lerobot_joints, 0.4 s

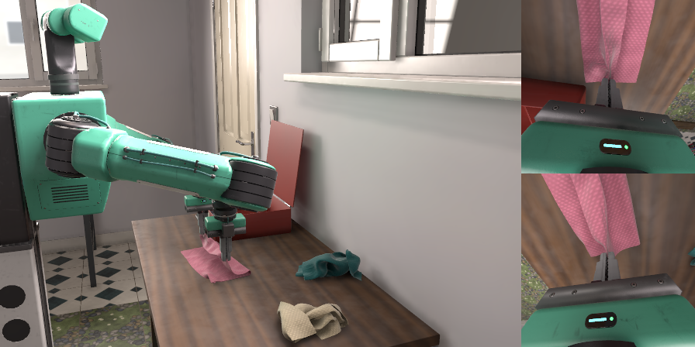R joints 80 35 -106 118 72 -74 -1, 446 -102 71, 0 3 -100, 100 -4 -1, 2. L joints 59 41 -82 122 64 -89 -12, 431 131 73, -1 -4 -100, -100 3 0, 2. Torso joints 686. Base. Camera 130 -1332 618, 32 92 -23, 94 -33 -2
{"right_j1.pos": 79.7, "right_j2.pos": 34.8, "right_j3.pos": -105.7, "right_j4.pos": 118.0, "right_j5.pos": 72.1, "right_j6.pos": -73.7, "right_j7.pos": -1.3, "right_grip.pos": 2, "left_j1.pos": 58.7, "left_j2.pos": 41.1, "left_j3.pos": -82.1, "left_j4.pos": 122.1, "left_j5.pos": 63.7, "left_j6.pos": -89.2, "left_j7.pos": -12.4, "left_grip.pos": 2, "t1.pos": 685.8, "forward.pos": 0.0, "left.pos": 0.0, "turn_left.pos": 0.0}

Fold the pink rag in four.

{"right_j1.pos": 83.1, "right_j2.pos": 35.4, "right_j3.pos": -102.4, "right_j4.pos": 111.7, "right_j5.pos": 82.2, "right_j6.pos": -74.1, "right_j7.pos": -11.0, "right_grip.pos": 0, "left_j1.pos": 63.1, "left_j2.pos": 39.4, "left_j3.pos": -79.1, "left_j4.pos": 115.1, "left_j5.pos": 72.7, "left_j6.pos": -90.5, "left_j7.pos": -17.5, "left_grip.pos": 3, "t1.pos": 685.7, "forward.pos": -0.1, "left.pos": 0.2, "turn_left.pos": 0.0}
